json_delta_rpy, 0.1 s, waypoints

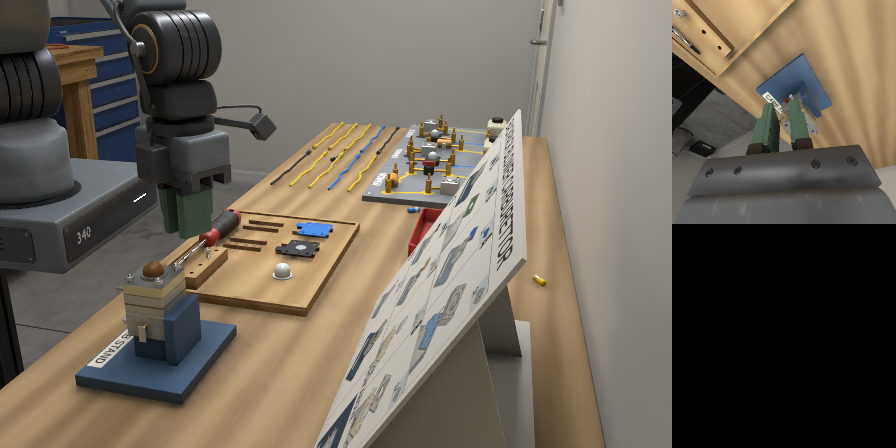R 418 -207 963, 0 0 -100, 87 -49 0, 16. Base. Camera 707 -832 1221, -18 92 -36, 98 20 1

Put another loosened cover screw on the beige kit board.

{"arm": {"position": {"x": 10.5, "y": -33.9, "z": -5.0}, "rotation": {"roll": 0.2, "pitch": 0.1, "yaw": -14.0}}, "base": {"forward": 0.2, "left": 0.0, "turn_left": 0.0}}
